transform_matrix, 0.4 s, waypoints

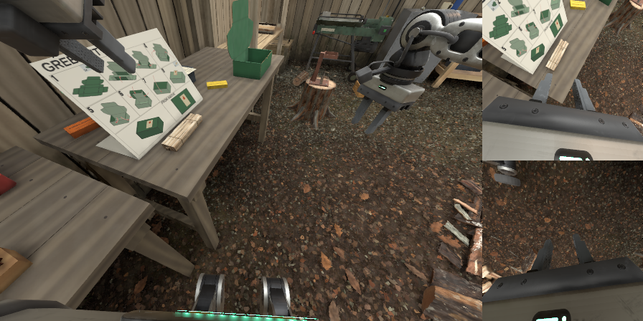R 515 -328 935, -1 2 -100, 93 37 0, 40. L 381 212 1126, 64 1 -76, 0 -100 0, 40. Base. Head 3 48. Camera 118 3 1209, 66 3 -75, 4 -100 0
right matrix: -0.374 0.928 -0.012 0.515 0.927 0.374 0.023 -0.328 0.026 -0.003 -1.000 0.935; gripper: 0.040
left matrix: 0.765 0.004 0.644 0.381 0.000 -1.000 0.005 0.212 0.645 -0.004 -0.765 1.126; gripper: 0.040
base: 0.000 0.000 0.000
head: 0.044 0.845

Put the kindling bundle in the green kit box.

right matrix: -0.374 0.928 -0.011 0.516 0.927 0.374 0.022 -0.328 0.025 -0.001 -1.000 0.935
left matrix: 0.765 0.004 0.644 0.381 0.000 -1.000 0.006 0.212 0.644 -0.005 -0.765 1.126
base: 0.000 0.000 0.252
